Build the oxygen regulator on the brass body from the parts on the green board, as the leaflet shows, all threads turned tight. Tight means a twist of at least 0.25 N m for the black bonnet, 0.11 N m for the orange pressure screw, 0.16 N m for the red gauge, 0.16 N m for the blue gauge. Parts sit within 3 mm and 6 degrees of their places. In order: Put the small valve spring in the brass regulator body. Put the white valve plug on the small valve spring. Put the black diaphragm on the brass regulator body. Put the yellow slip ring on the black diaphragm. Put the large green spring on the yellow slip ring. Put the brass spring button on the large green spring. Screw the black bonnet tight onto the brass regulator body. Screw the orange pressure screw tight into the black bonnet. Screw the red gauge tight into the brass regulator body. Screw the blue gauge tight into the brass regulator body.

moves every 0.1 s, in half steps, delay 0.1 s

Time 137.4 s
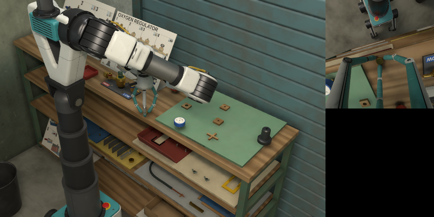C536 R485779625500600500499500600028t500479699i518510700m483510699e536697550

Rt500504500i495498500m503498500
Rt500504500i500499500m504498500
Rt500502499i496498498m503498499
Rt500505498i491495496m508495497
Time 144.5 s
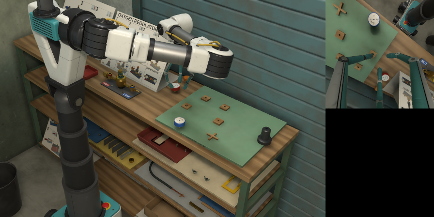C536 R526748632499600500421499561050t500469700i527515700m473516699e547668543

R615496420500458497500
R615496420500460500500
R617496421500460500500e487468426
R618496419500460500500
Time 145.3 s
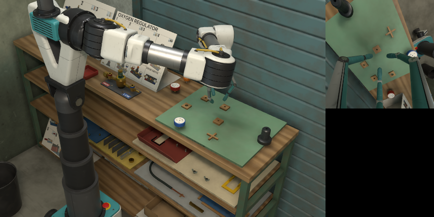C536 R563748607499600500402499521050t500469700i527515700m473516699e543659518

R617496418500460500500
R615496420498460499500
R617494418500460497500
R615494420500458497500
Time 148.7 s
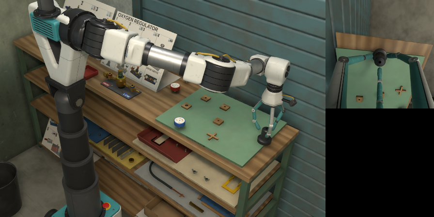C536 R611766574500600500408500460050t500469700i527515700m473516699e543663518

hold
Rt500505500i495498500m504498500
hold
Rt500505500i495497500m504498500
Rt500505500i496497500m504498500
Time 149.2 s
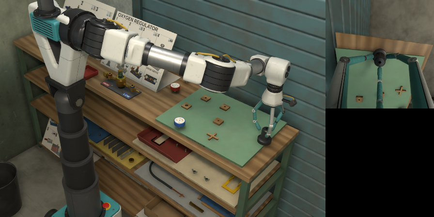C536 R611766574500600500408500460042t500473700i524514700m476514699e543663518

R497496500t500505500i496497500m504498500
Rt500505500i496497500m504498500
Rt500500499i499500500m504498501
Rm499500500
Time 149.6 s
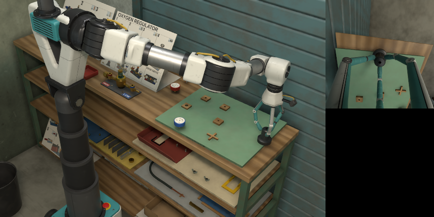C536 R612766574500600500408500460033t500477700i520512700m480512700e543663519

Rt500506499i493496498m504497499
Rt500510498i488493496m510494496
Rt500511498i486492496m512493496
Rt500510497i487492495m512493496
R494486500500498500500t500508498i490493497m509495497
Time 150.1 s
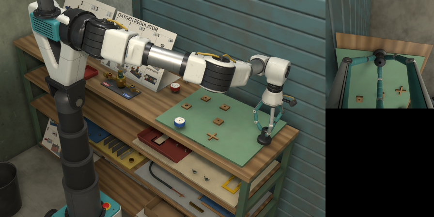C536 R612766574500600500408500460031t500479699i519512700m481511699e543663519

R494466500500496500500
R478448513500490500500m510495497
R450442531500480500500
R418448554500472500500i489492496m510494497
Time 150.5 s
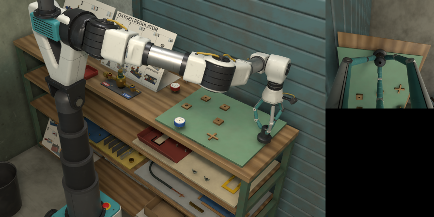C536 R611762575500600500409500458031t500479699i519512700m481511699e543662517

R396458567500468500500t500509497i487492495m512493496
R383470576500466500500t500510497i486491495m513492496e498488490
R379476578500466500500t500511497i485491495m514492495
R377478580502466501500
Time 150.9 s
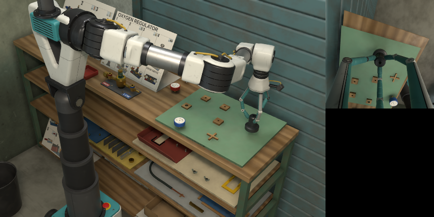C536 R596755584501600500418500443030t500479699i519512699m481511699e541659513

R377478580500466503500i486490495
R377478580500466503500
R377478580499466502500
R377478580500466500500
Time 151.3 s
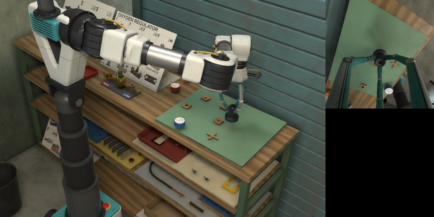C536 R577752598500600500430500428030t500480699i519512699m481511699e542659515

R377478580500466500500
R377478580502466501500e514506549
R377478580502466501500e515508557
R377478580500466503500e515506565
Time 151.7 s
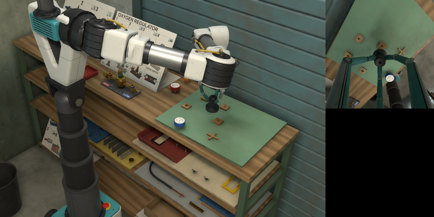C536 R557749611501600500446500416030t500480699i519512699m481511699e544661522

R377478580499466502500i486491495m514493496e515510575
R379476581500466500500e514508580
R377478580500464500500
R379478578502466501500
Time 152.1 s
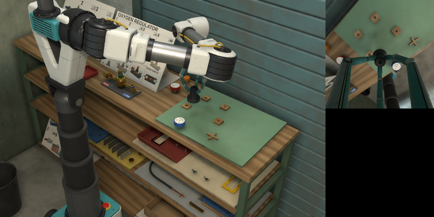C536 R537746624500600500463500407030t500480699i519512699m481511699e547663534

R379478578500466503500
R377478580502466501500
R377478580500466500500
R377478580500466500500
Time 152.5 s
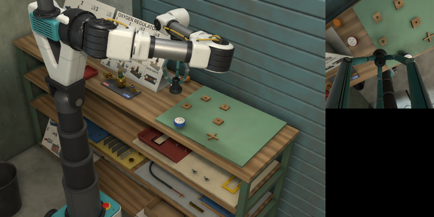C536 R518743638500600500482500402030t500480699i519512699m481511699e547665552

R377478580500466500500
R379478578500466500500e473498621
R379478578502466501500
R379478578502466501500
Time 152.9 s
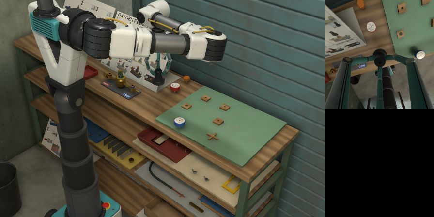C536 R498740651500600500502500400030t500480699i519512699m481511699e544666573

R379478578502466501500
R377478580500466500500
R377478580500466500500
R377478580501466498500
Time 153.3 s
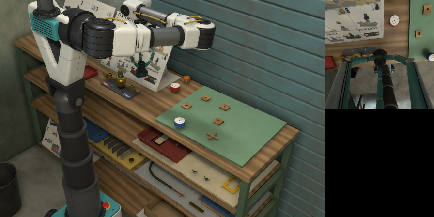C536 R479737664500600500521500402030t500480699i519512699m481511699e536665593

R379480578503466500500
R395496565502468501500
R423522547502472501500
R454538526502478501500
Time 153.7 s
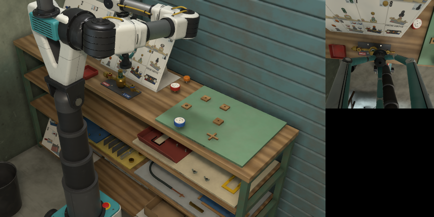C536 R459734677500600500540500408030t500480699i519512699m481511699e524664612

R478536513
R492524504
hold
hold
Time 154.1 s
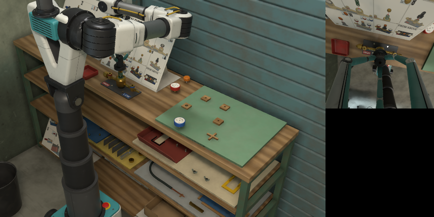C536 R454740681499600500548500412030t500480699i519512699m481511699e519667616

hold
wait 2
R497498500498500499500t500512497m514494496
hold
R497500500
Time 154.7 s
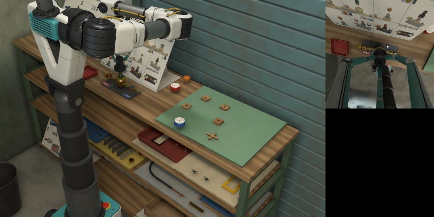C536 R454741680499600500548500412030t500480699i519512699m481512699e519668616

hold
hold
hold
R496500502
R496502502498500499500i486492496m514492496
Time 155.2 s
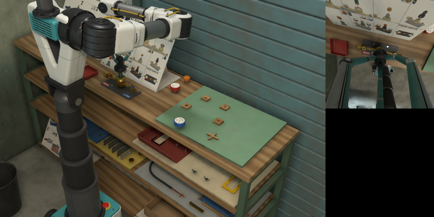C536 R454741681500600500548500412030t500480699i519512700m482512699e519668616

R496506502
R496510502
R497518500i485490495m514492495
R497524500
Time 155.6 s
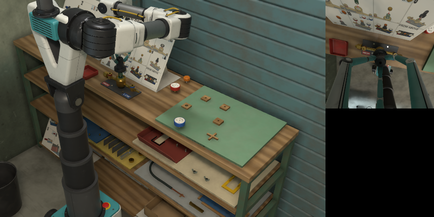C536 R454742681500600499548499412030t500481699i519513700m481512700e518668616

R498530499
R497534500
R496538499
R497536500
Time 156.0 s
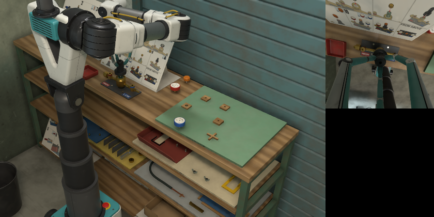C536 R454747681500600499548499412030t500481699i519513700m481512699e518671616

R498530499
R498522499
R496516499
R497512500
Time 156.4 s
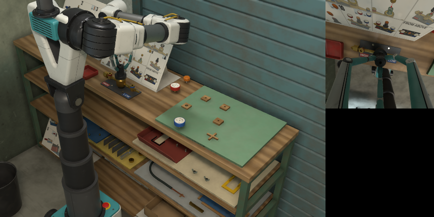C536 R454753681500600499548499412030t500481699i519513700m482512699e517674616

hold
hold
hold
hold
Rt500511496i485492495
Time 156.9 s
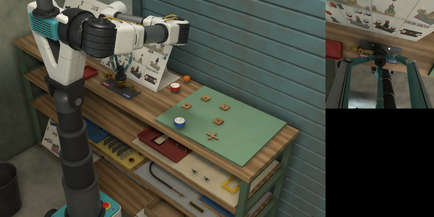C536 R454754681500600499548499412030t500481698i519513700m481512699e517675616

R498500499
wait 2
R498500499500548500500t500513496i482490494m517491494
R498500499501596498500t500519493i474485490m525487490
R500500500501632498500t500520493i473485489m526486490
R500500500501644498500
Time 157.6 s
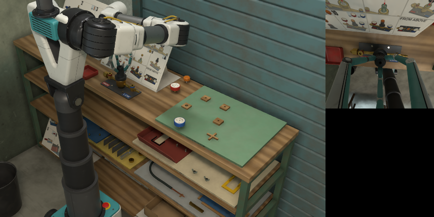C536 R454754681500600499529499404029t500481698i519512700m482512699e517676615

R501498498501648498500m525485490
R501500498501648498500
R500500497501648498500
R500500497500650500500
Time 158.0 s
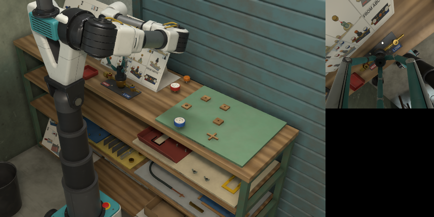C536 R454755681500600500449500414029t500481698i518512699m482512699e516683613

R500498497500650500500
R500498497500650500500e485542487
R498498496501650498500
R498500496501650498500e492520494
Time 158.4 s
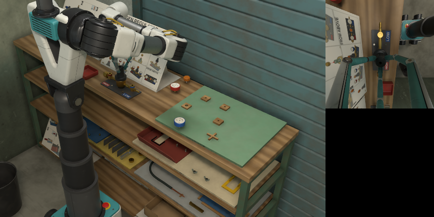C536 R455755681500600500402499481029t500481698i518513699m482513699e514690611

R498500496498650499500e494516495
R498498496498648499500e502498501
R497498497500648500500e497506497
R497498497500650500500e503496500
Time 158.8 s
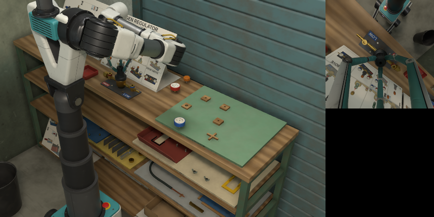C536 R455755680500600500421500561029t500481698i518513699m482513699e512694610

R497500497500650500500e498504499
R497500497498650499500e502496501
R496498499498650499500e496504502
R496498499498650499500e500496503
